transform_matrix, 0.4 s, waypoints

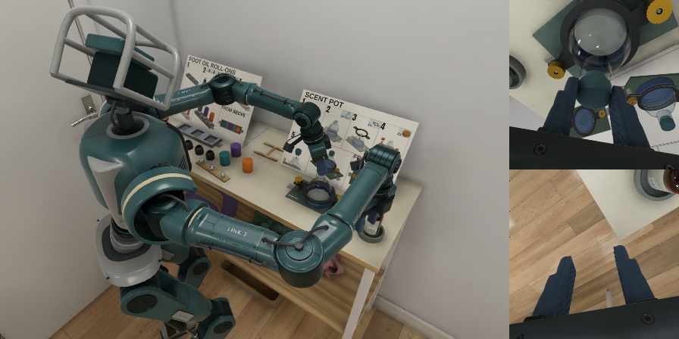R 515 -369 172, 0 0 -100, 99 13 0, 40. L 566 -101 144, 27 -12 -95, 36 93 -2, 31. Base. Camera 8 -782 855, 32 70 -64, 90 -44 -2
right matrix: -0.128 0.992 -0.002 0.515 0.992 0.128 -0.003 -0.369 -0.003 -0.002 -1.000 0.172; gripper: 0.040
left matrix: -0.893 0.360 0.272 0.566 0.338 0.933 -0.124 -0.101 -0.298 -0.018 -0.954 0.144; gripper: 0.031
base: 0.000 0.000 0.000

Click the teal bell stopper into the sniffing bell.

right matrix: -0.128 0.992 -0.001 0.515 0.992 0.128 -0.004 -0.369 -0.004 -0.002 -1.000 0.172
left matrix: -0.893 0.360 0.272 0.565 0.339 0.933 -0.123 -0.100 -0.298 -0.018 -0.954 0.134; gripper: 0.022
